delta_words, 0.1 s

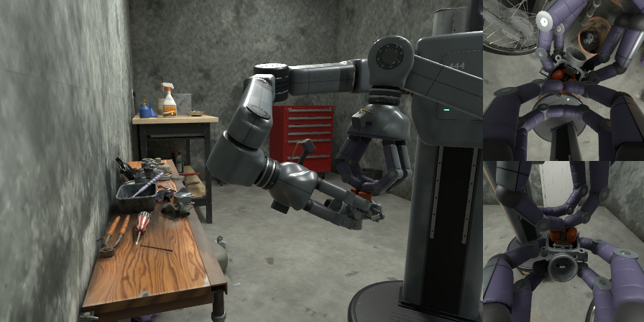R 217 217 615, 89 44 14, 19 -8 -98, 53, tips 22 -36 176, 22 36 175, -22 11 174, -22 -16 174. L 260 183 635, -12 99 -3, -62 -5 78, 1, tips 22 10 156, 22 -10 156, -22 -6 154, -22 7 155. Camera 337, 0 18 98, 100 0 0

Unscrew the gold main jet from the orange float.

R up 1 tipaway 0 close 15t499525492i501468488m501487495r501507498 L left 1 away 2 tipaway 1 ccw 6 close 1t500499499i500503499m500503499r500497499
